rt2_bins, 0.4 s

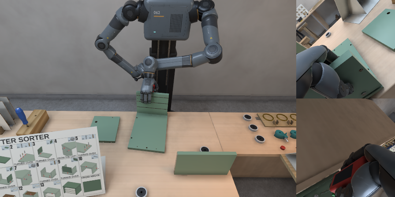R 215 -106 41, 99 -12 -2, 9 87 -49, 36, tips 17 21 123, 26 72 125, 6 75 125, -15 69 121. L 408 -133 119, 0 0 -100, -99 14 0, 10, tips 17 -34 124, 25 -60 124, 6 -61 124, -14 -60 121. Base. Camera 1287 -111 830, -78 0 -62, -1 100 1

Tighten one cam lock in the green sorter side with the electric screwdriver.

0 128 128 128 128 128 128 200 128 128 128 128 128 128 128 128 128 128 128 128 128 128 120 128 128 128 255 130 119 120 128 134 124 128 131 126 129 130 128 128 128 128
